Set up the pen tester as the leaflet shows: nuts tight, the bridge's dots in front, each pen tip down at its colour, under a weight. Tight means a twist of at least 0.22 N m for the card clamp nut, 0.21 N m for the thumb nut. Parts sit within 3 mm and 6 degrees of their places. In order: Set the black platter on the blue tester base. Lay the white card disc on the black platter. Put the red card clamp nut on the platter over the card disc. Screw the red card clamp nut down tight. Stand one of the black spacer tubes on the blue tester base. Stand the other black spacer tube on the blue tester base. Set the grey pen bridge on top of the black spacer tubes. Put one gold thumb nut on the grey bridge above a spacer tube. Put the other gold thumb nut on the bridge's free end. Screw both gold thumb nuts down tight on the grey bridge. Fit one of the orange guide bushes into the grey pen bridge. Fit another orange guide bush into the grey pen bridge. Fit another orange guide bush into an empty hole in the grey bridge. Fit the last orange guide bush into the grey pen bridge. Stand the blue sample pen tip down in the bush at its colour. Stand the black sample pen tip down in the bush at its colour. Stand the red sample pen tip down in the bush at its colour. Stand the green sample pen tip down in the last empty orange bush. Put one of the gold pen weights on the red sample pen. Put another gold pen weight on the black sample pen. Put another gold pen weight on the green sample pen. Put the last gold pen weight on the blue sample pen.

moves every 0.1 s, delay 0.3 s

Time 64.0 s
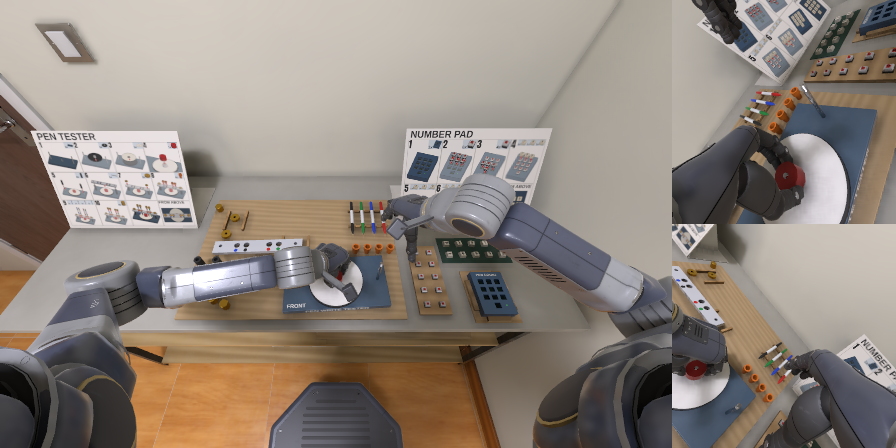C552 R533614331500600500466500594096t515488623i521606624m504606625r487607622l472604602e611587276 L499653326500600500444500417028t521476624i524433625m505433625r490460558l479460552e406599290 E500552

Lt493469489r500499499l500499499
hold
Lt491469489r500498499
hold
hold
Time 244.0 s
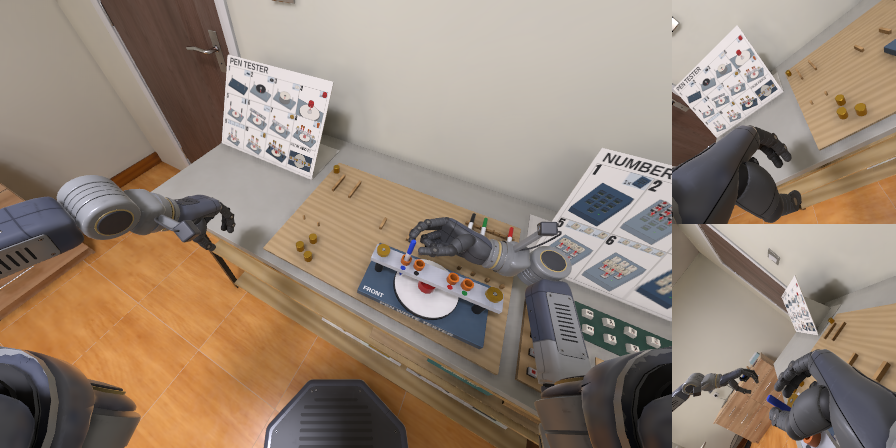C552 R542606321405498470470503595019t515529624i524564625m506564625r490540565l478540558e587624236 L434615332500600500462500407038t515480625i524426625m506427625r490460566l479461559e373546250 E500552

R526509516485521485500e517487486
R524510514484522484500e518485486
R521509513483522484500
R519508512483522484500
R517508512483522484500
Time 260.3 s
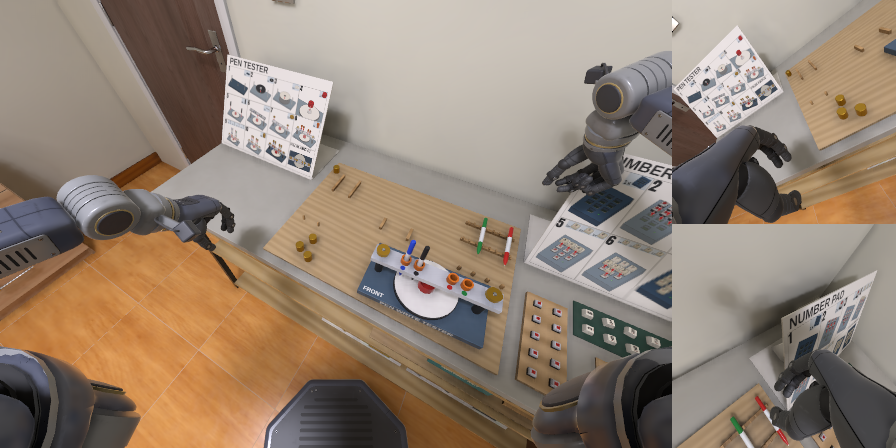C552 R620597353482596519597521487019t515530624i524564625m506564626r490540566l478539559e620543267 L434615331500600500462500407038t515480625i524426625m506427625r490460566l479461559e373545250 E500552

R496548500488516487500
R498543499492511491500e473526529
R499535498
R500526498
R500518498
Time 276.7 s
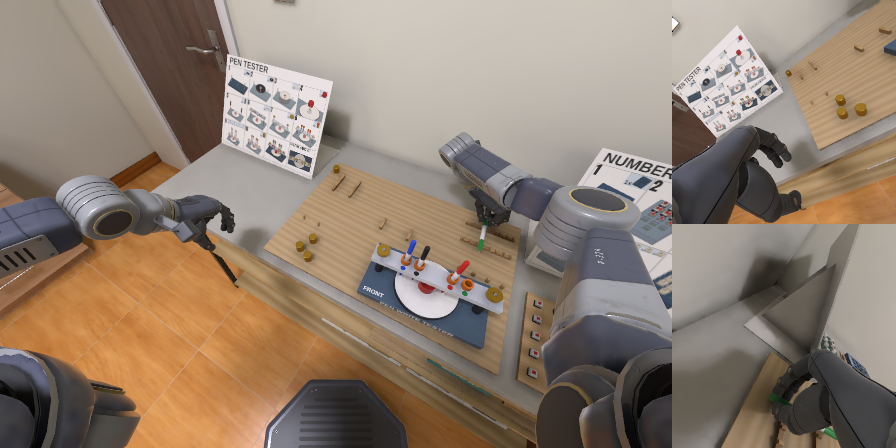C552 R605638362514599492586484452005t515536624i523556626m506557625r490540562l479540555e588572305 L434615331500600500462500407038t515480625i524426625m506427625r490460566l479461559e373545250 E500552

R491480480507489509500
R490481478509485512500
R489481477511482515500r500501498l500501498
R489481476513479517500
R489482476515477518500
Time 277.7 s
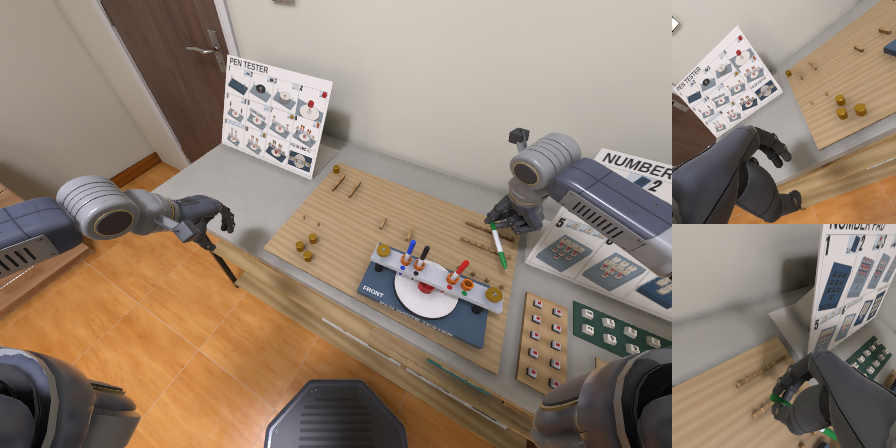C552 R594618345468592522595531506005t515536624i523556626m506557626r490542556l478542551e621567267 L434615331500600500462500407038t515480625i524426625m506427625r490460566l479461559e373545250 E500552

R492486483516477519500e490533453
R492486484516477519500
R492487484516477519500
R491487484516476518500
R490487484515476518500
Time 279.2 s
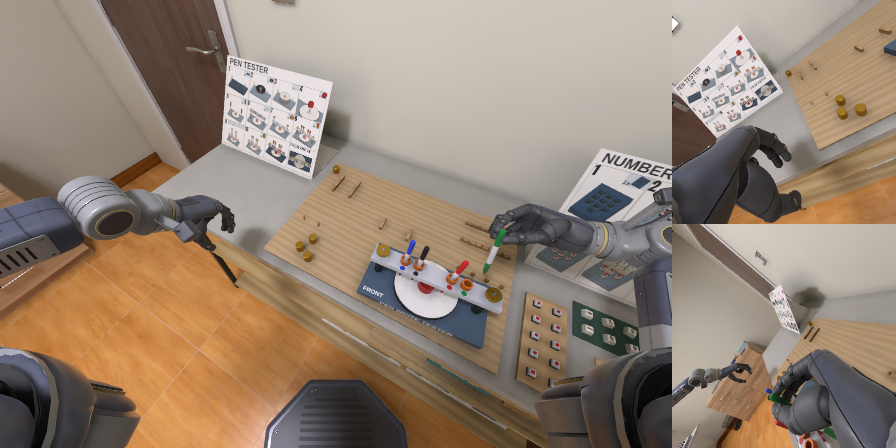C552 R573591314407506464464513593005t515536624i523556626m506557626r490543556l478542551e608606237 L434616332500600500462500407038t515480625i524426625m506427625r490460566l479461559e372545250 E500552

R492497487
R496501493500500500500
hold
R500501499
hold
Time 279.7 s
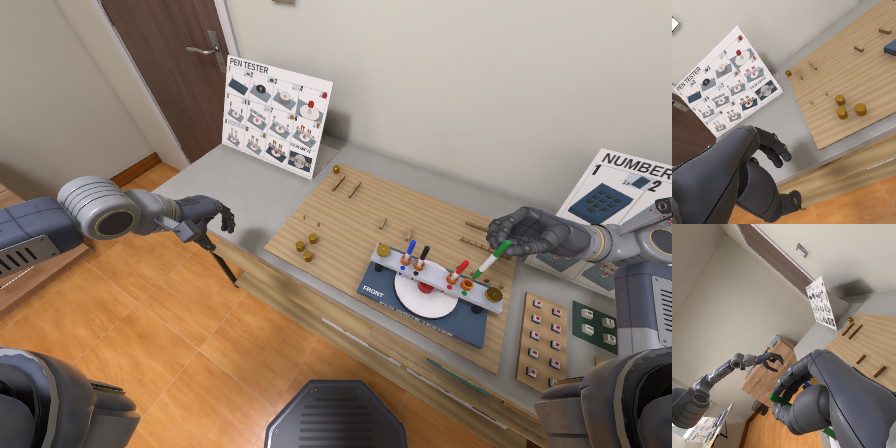C552 R567585305413500451451500587005t515536624i523556626m506557626r490543556l478542551e604611237 L434615332500600500462500407038t515480625i524426625m506427625r490460566l479461559e373545250 E500552

hold
R500501500499500501500
R500503501497500503500
R500505501497500503500
R501505500
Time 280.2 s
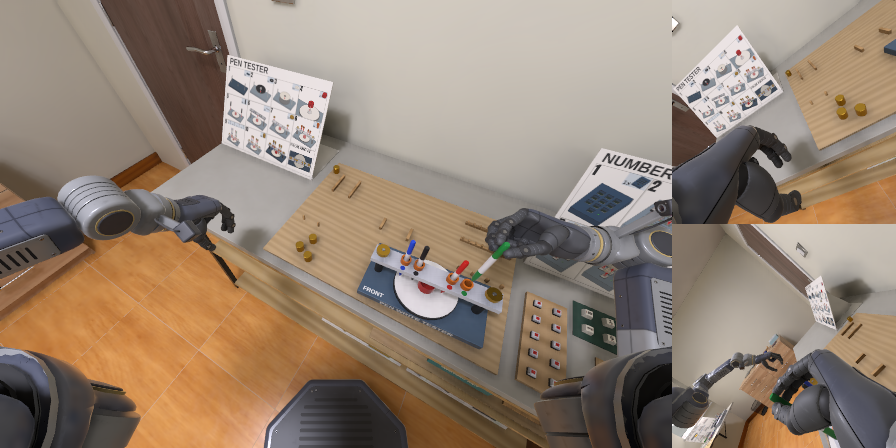C552 R567585305413500451451500587005t515536624i523556626m506557626r490543556l478542551e604611237 L434616332500600500462500407038t515480625i524426625m506427625r490460566l479461559e373545250 E500552

R501505500
R500505499
R499504499e501500499
R500504499e501499498
R500504499
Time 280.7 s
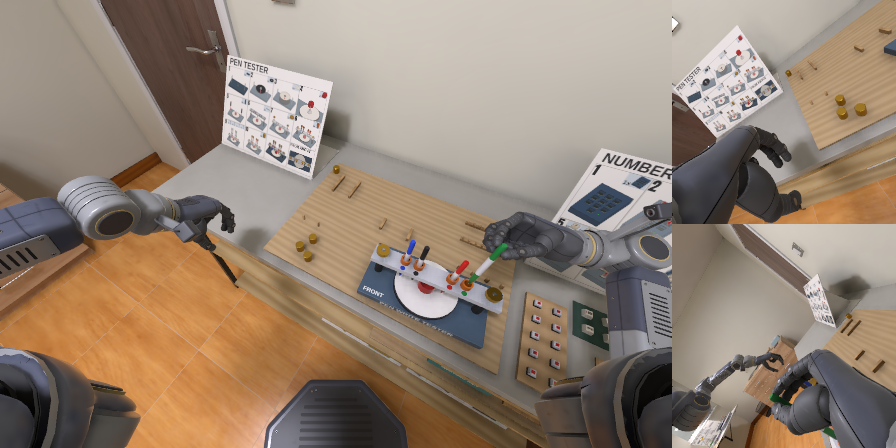C552 R567588306413496451451502587005t515536624i523556626m506557626r490543556l478542551e603612237 L434616332500600500462500407038t515480625i524426625m506427625r490460566l479461559e373545250 E500552

R500505499
R500505499
R500504499
R500504499t500512496i499493497
R500505499
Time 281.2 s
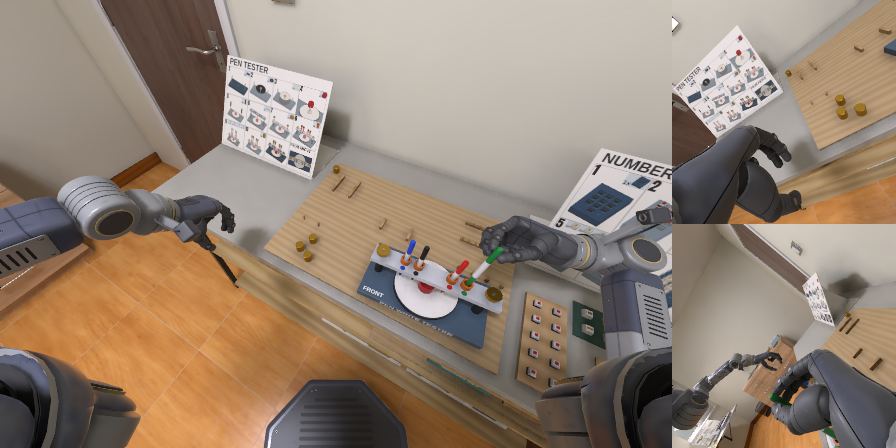C552 R567590306413496451451502587005t515536624i523556626m506557626r490543556l478542551e602613236 L434615332500600500462500407038t515480625i524426625m506427625r490460566l479461559e373545250 E500552

R500504499
hold
hold
hold
R500506499
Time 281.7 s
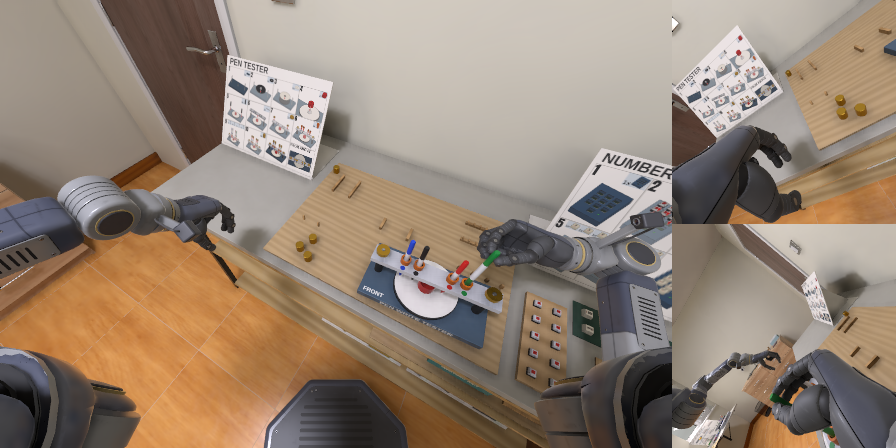C552 R567593306413496451451502587005t514536624i524556625m506557626r490543556l478542551e601614236 L434615332500600500462500407038t515480625i524426625m506427625r490460566l479461559e373545250 E500552

R500513499
R500518499
R500521499
R500521499e496503499
R500518499e498502499
R500513499500500500500e498502500
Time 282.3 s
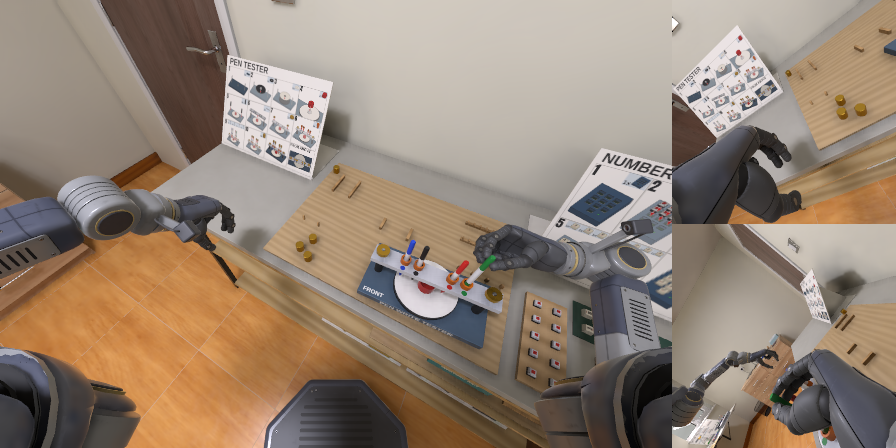C552 R567598306413496451451502587005t514536624i524556625m506557626r490543556l478542551e600615236 L434615332500600500462500407038t515480625i524426625m506427625r490460566l479461559e373545250 E500552

R500508499e498502500
R500504499e499500500
hold
R499501499
hold
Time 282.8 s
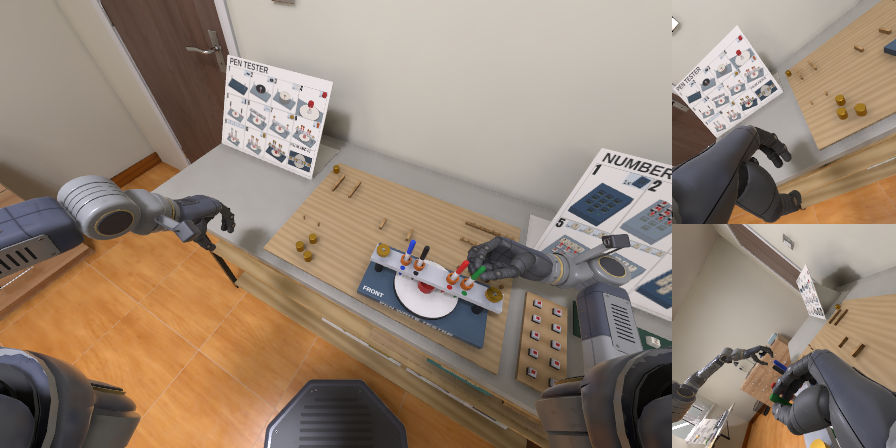C552 R567606306413495451451502587005t514536624i524556625m506557626r490543556l478542551e598616236 L434615332500600500462500407038t515480625i524426625m506427625r490460566l479461559e373545250 E500552

R501500499
hold
hold
hold
Rt500511496i499495498m500496498
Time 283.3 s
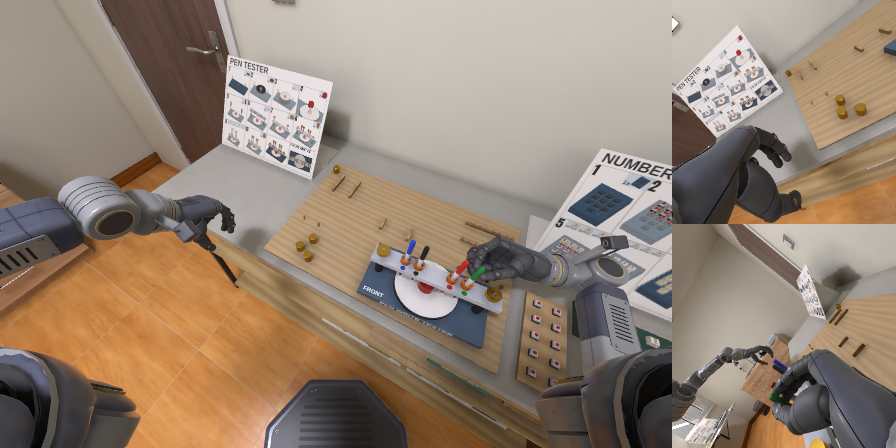C552 R567607306413495451451501587005t515536624i524556625m506557626r490543556l478542551e598616236 L434616332500600500462500407038t515480625i524426625m506427625r490460566l479461559e373545250 E500552

Rt500504498i500498499m500498499
Rt500499500i500501500m500501500
Rt500498500i500502500m500502500
Rt500497500i500503500m500503500
Rt500496500i500504500m500504500
Ri500505500m500504500r500499504l500499503
hold
Rr500498507l501498506
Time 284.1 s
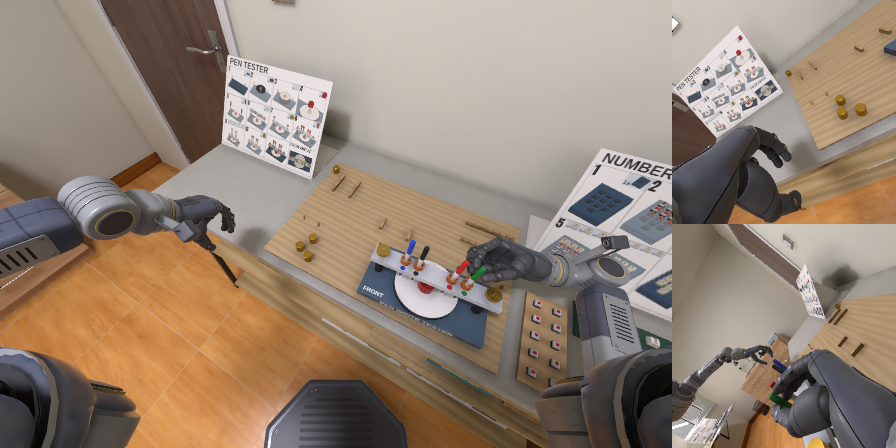C552 R567607305413495451451502587012t515533624i524559625m506560626r490543556l478542551e598616236 L434616332500600500462500407038t515480625i524426625m506427625r490460566l479461559e373545250 E500552

R501499500
R503499502r500500503l500500503
R508498504r500500502l500500502
R511495506r500500502
R507489506503500495500
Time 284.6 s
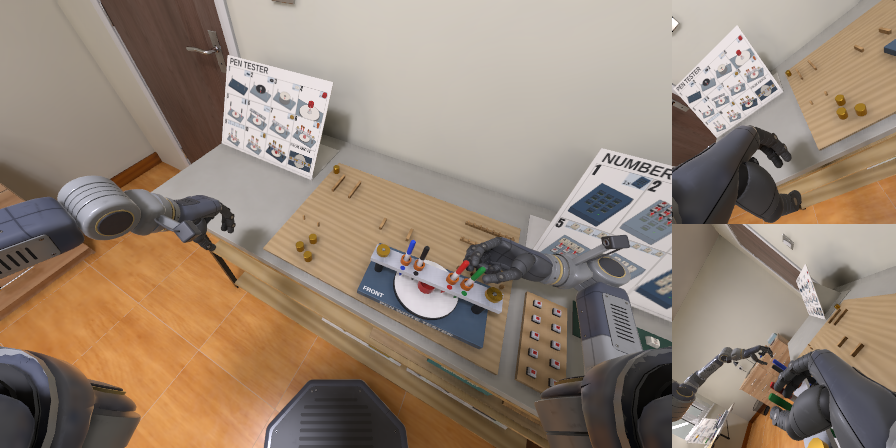C552 R567607306413495451451502587018t515530624i524564625m506563626r490541563l479539557e598616236 L434616332500600500462500407038t515480625i524426625m506427625r490460566l479461559e373545250 E500552

R500483506505500489500r500500501l500500501
R495483508508501483500
R492487511511502478500e518482505
R491491513513502475500e518480505
R490494512513502474500e516481506
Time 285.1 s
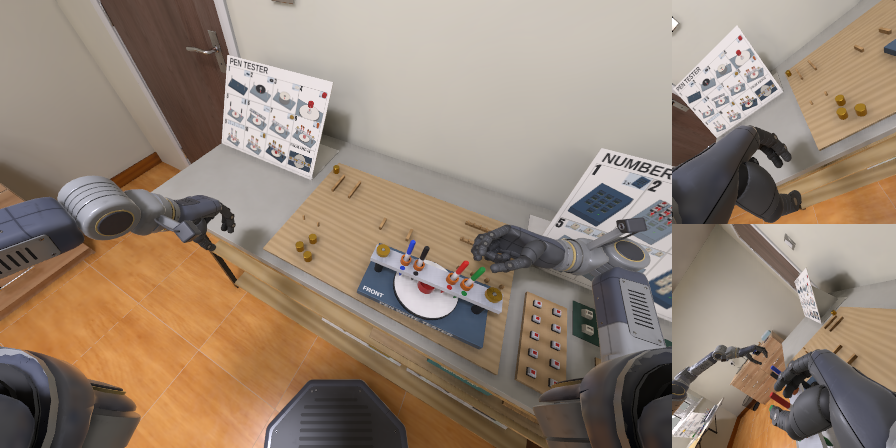C552 R570602310413508451451503587018t515530624i524564625m506563626r490541565l478539559e603612239 L434616332500600500462500407038t515480625i524426625m506427625r490460566l479461559e372545250 E500552

R491496511513502475500e513483505
R491496509513502475500e512483505
R490496509513502475500e512482505
R490497509513502475500
R490497509513502474500
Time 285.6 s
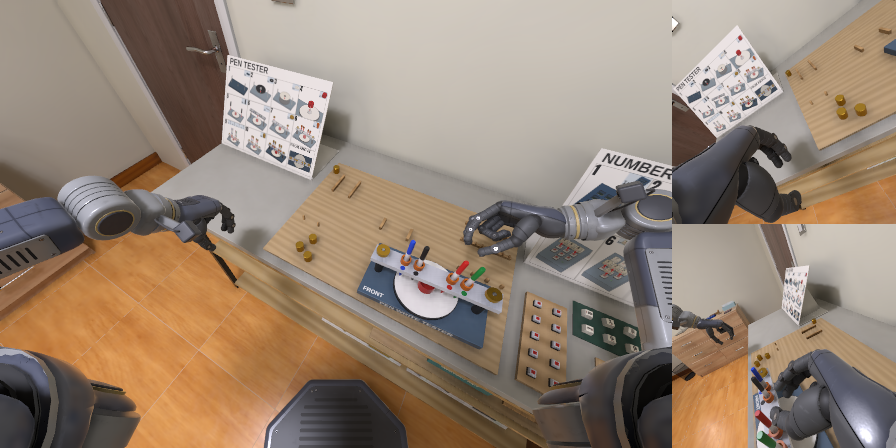C552 R566600317427557462456504589018t515530624i524564625m506563626r490541566l478539559e612602242 L434616331500600500462500407038t515480625i524426625m506427625r490460566l479461559e373545250 E500552

R489497510513502474500
R488498511512501475500
R488500511512501475500e510475517
R487501512513502475500e508473521
R486501514512502477500e505475527
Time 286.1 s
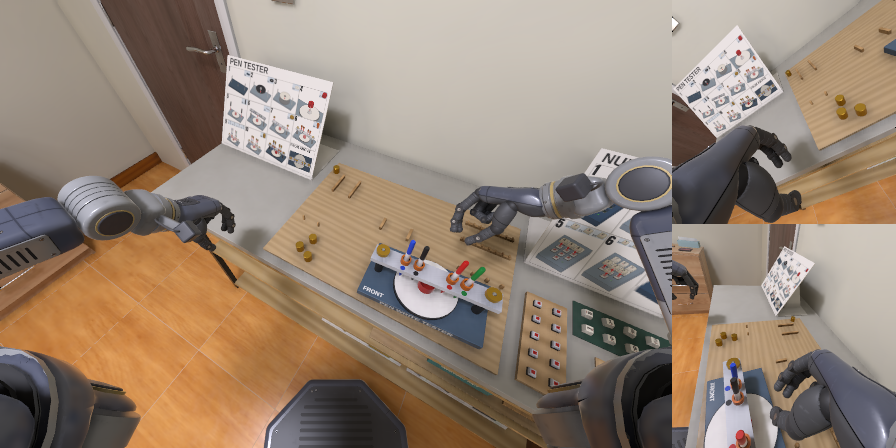C552 R562600324464591482460503592018t515530624i524564625m506563626r490541566l478539559e618592246 L434616332500600500462500407038t515480625i524426625m506427625r490460566l479461559e373545250 E500552

R489502513508501485500e501484524
R493504509
R497503504
hold
R501500499
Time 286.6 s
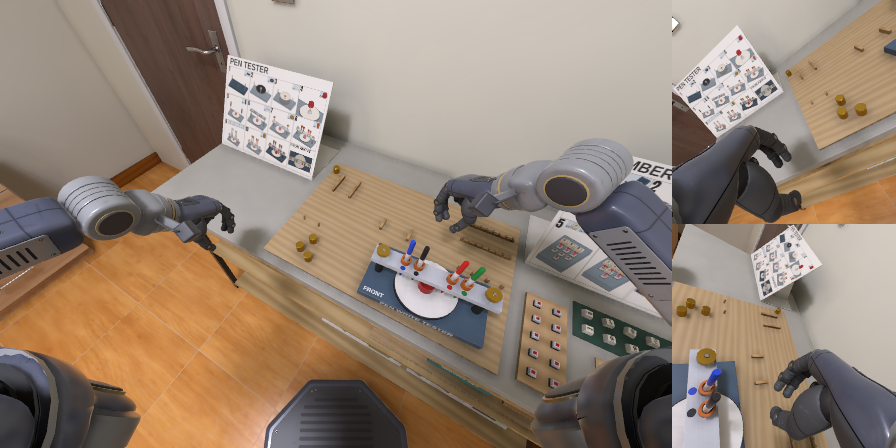C552 R557602332500600500462500593018t515530624i524564625m506563626r490541566l478539559e621579258 L434616331500600500462500407038t515480625i524426625m506427625r490460566l479461559e373545250 E500552

hold
hold
R500496499e500496500 L500496499e500497501
R500489499e500489500 L500489499e500490501
R500481499e500482500 L500481499e500482501
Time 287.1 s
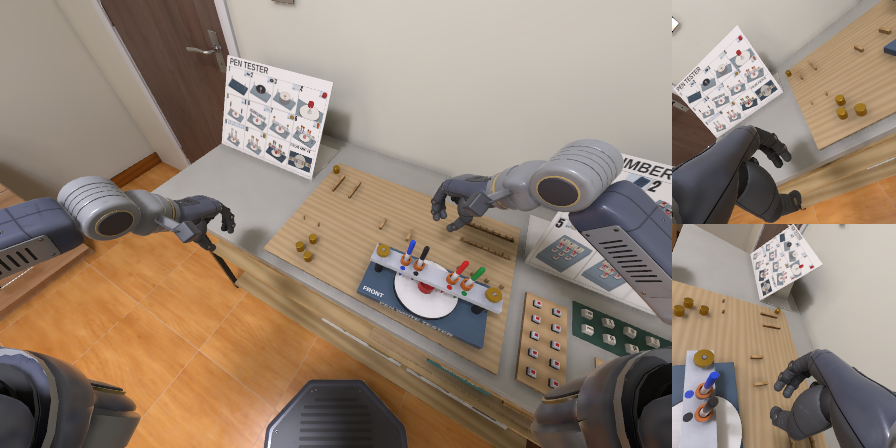C552 R556602332500600500463500593018t515530624i524564625m506563626r490541566l478539559e621580260 L434616331500600500462500407038t515480625i524426625m506427625r490460566l479461559e373545250 E500552

R500476499e500477501 L500475499e500477500
R500472499e500475502 L500472499e500475500
R500472499e500475502 L500473499e500475500
R500476499e500477501 L500476499e500477501
R500479499e500478500 L500479499e500479501
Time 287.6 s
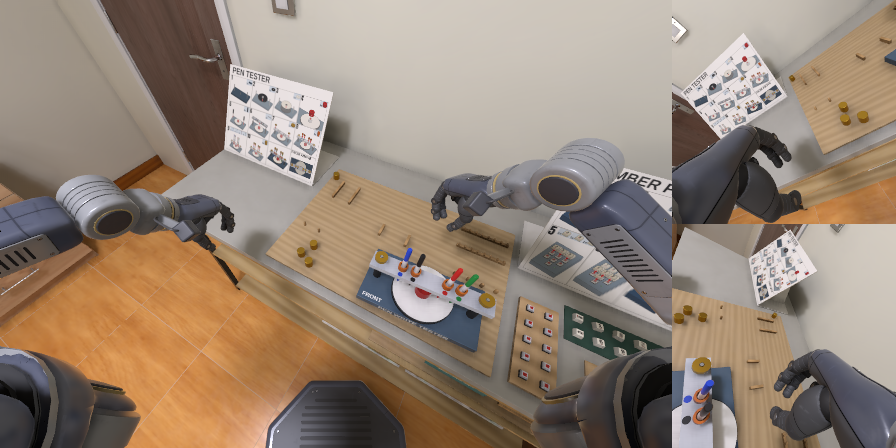C552 R556602332500600500463500593018t515530624i524564625m506563626r490541566l478539559e621581260 L434615331500600500462500407038t515480625i524426625m506427625r490460566l479461559e373546250 E500552

R501483499e500481498 L500483499e500481502
R501490499e500488498 L500490499e500488502
hold
hold
hold
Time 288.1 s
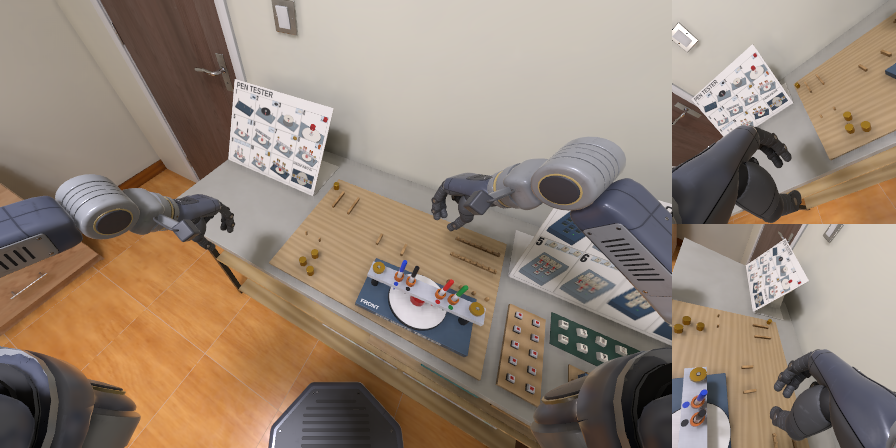C552 R556602332500600500463500593018t515530624i524564625m506563626r490541566l478539559e621580260 L434615331500600500462500407038t515480625i524426625m506427625r490460566l479461559e373546250 E500552

hold
hold
B500500496
B500500485
B500500471
B499500458
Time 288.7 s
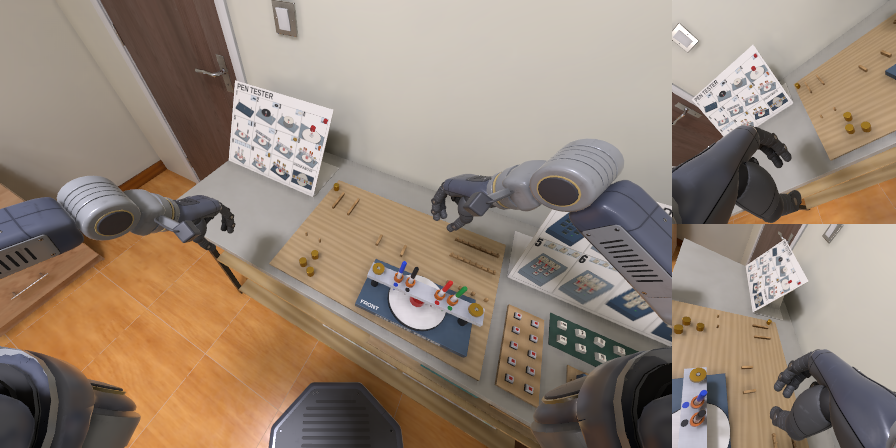C552 R556602332500600500463500593018t515530624i524564625m506563626r490541566l478539559e621579259 L434616331500600500462500407038t515480625i524426625m506427625r490460566l479461559e373545250 E500552

B499500446
B499500437
B499500431
B499500428
B499500428
